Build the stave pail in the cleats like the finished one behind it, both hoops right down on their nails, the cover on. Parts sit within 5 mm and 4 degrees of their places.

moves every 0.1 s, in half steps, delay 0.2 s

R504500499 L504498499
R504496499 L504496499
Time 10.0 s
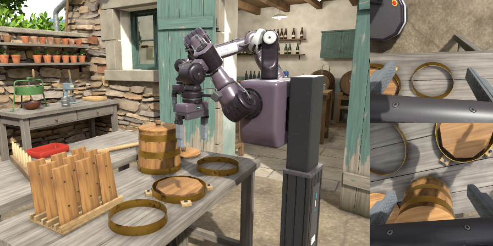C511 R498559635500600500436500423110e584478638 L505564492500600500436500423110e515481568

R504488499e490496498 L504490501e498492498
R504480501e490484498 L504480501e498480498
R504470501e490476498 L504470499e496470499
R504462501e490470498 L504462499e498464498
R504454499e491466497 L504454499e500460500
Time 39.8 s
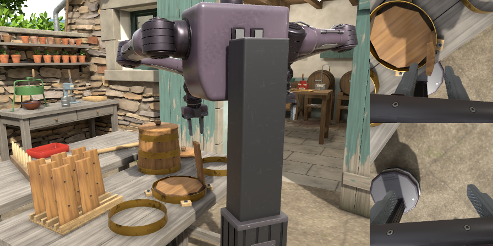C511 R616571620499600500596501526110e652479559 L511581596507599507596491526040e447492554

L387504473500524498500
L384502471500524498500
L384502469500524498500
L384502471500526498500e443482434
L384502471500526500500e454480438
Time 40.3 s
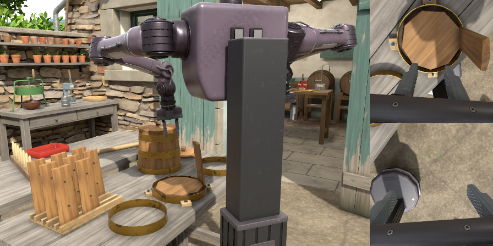C511 R616570619499600500596501527110e652479559 L482582589510599505599489506040e427489539

Re495498507 L385502473502524500500e462484437
L383504473500524498500
L382504469500524498500
L382502471500526498500
L384504471500526498500
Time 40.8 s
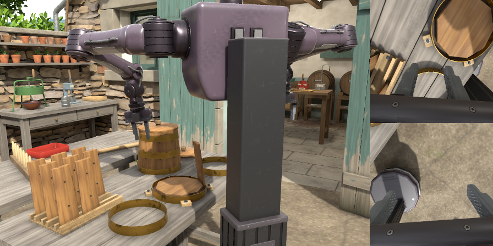C511 R616571619499600500596501526110e653479559 L450583582513599502598488482040e413485520

L384502471500524498500
L384502471500524500500
L386502471500526500500
L395502471500524498500
L409502475500520500500
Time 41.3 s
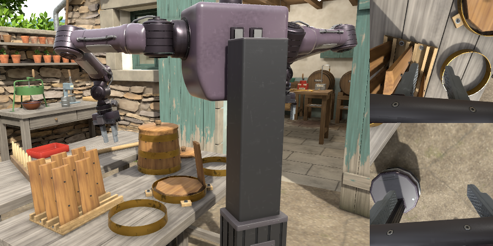C511 R616570619499600500596501526110e653479559 L417584575515599499590486459040e409483509

L431502482500514500500
L458502488500510500500
L481504493
L495508497
L502510498
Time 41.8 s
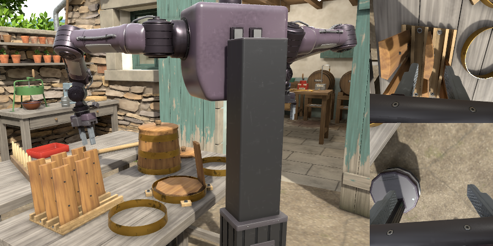C511 R616570619500600500596501527110e653479559 L398585571516599497583485447040e409483509

L502506498
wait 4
L502498498
hold
L502498498
hold
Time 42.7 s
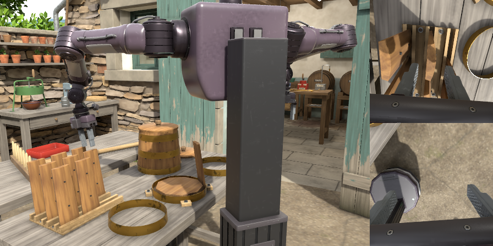C511 R616570619499600500596501526110e653479559 L397587571515599497583485447040e409484509

hold
L504508497
L506520497
L506536497
L507548495
L507550495
L508542497
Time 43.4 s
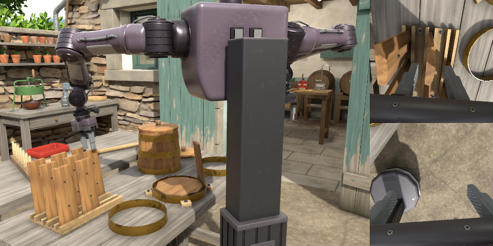C511 R616570619499600500596501526110e653479559 L398591570516599496583485447040e409486511

L506528497
L504514497500500500460
hold
hold
hold
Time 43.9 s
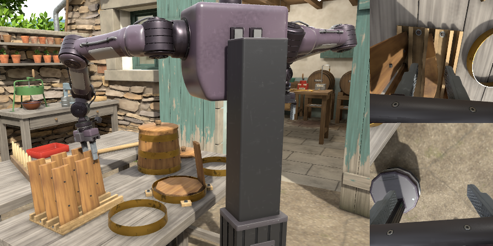C511 R616570619499600500596501527110e653479559 L400601570516599496583485447040e411491513

hold
hold
hold
L500488498
L498472498
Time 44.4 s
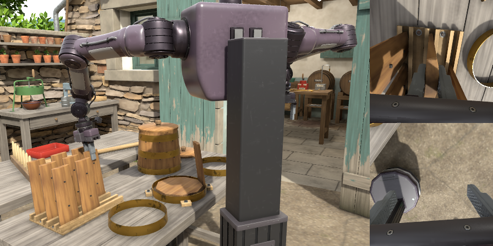C511 R616570619499600500596501526110e653479559 L400601570515599496583485447016e411491513

L494442501
L493420505
L497420507
L511436506
L544464512
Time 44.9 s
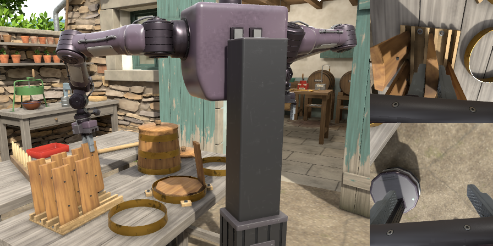C511 R616570619500600500596501527110e653479559 L398588571515599496583485447016e409484510

L573486517
L584496520500494500500e504496514
L584500524500482500500
L587502529500466502500
L594504534500452502500
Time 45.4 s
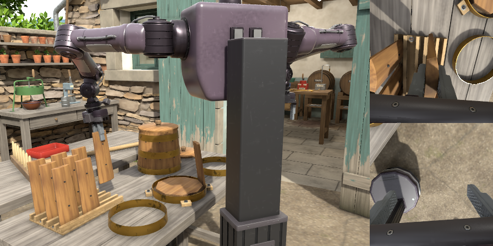C511 R616570619499600500596501526110e653479559 L414582576515599497585485450016e409482511

L603506539502442502500
L608506542502436502500
L612506544500434502500
L612504546500434502500e535518568
L610506544500434502500e544520574
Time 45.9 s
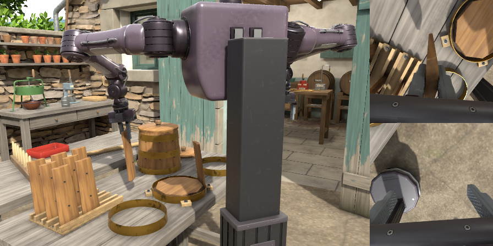C511 R616570619500600500596501526110e653479559 L439583586513599504599488492016e411486516

L608504542500434500500e552526575
L610506542500432500500e562526578
R499498496 L607506540498434502500
L601504537498440502500
L592504535500446500500
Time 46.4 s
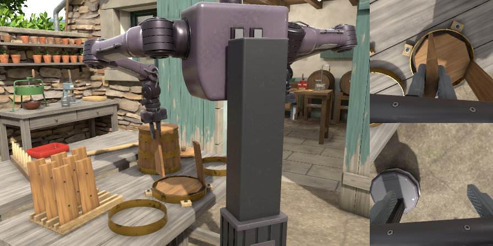C511 R616571620499600500596501526110e653479559 L473586600505599510581490558016e428494540

L577510527500462500500
L562514521500478500500
L553516516500490500500
L548518513
L542516510
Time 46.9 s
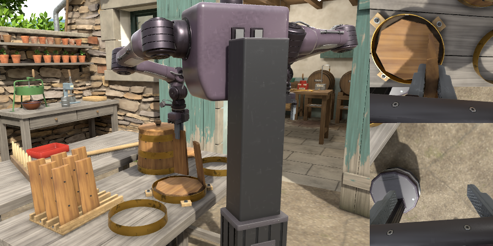C511 R616571620499600500596501526110e653479559 L494589608500600510556492583016e444499551

L532512509
L519506505
L508502501
hold
L499498496
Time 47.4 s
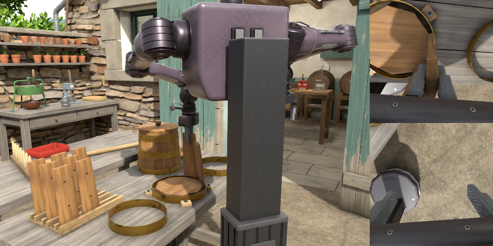C511 R616571620499600500596501526110e653479559 L505593612500600510555492583016e455502555

hold
hold
hold
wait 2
L497498494
hold
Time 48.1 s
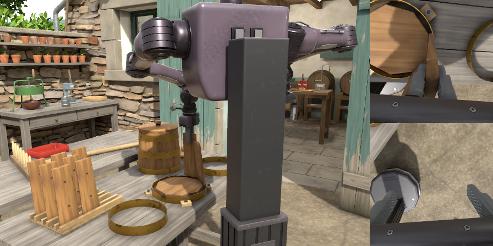C511 R616571620499600500596501527110e653479559 L505593612500600510555492583016e455502555

hold
hold
L499498496500498500500
L501502496
L501506496502498500500
L499508496
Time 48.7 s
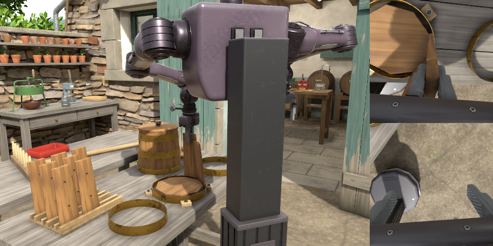C511 R616571620499600500596501527110e653479559 L505593612500600509554492584016e455502555

L497508496
L497508496
L500508498
L500508498
L499508496
